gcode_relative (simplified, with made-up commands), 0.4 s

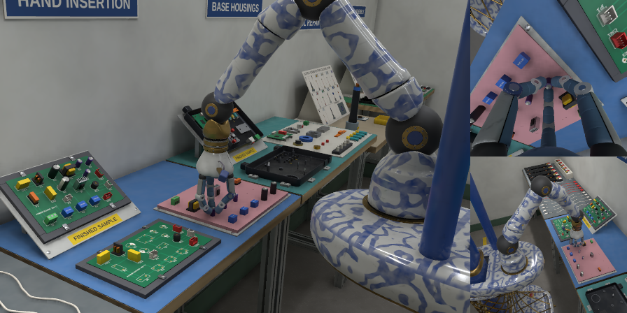R 462 152 24, 0 0 -100, 91 42 0, 10, tips 0 -13 147, 11 6 147, -12 7 147. Base. Camera -248 958 510, 60 -74 -31, -77 -64 5

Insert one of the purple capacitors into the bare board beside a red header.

G91 G1 X0.1 Y0.2 Z-1.8 A0.0 B0.0 C0.0 S0.0
M100 (thumb) 0.0 1.4 -2.0
M100 (index) -2.5 -1.0 -2.3
M100 (middle) 2.6 -1.2 -2.3
